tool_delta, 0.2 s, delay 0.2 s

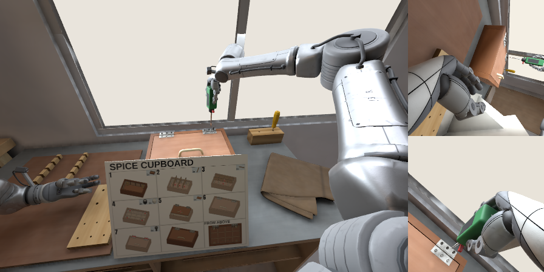R 41 307 745, -6 100 1, -32 -2 95, 36, tips 15 27 133, 25 79 136, 7 80 135, -11 46 60. L -402 457 372, 94 -33 -5, -28 -69 -66, 24, tips 15 -30 134, 26 -70 135, 6 -70 136, -11 -44 71. Base. Head -26 35. Camera 593, 0 58 82, 100 0 0

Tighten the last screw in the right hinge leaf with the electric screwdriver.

R486497499499500509485t502529490i498485497m499486496r500499501 L500500501500500500499t500500500r500500500 B500500500
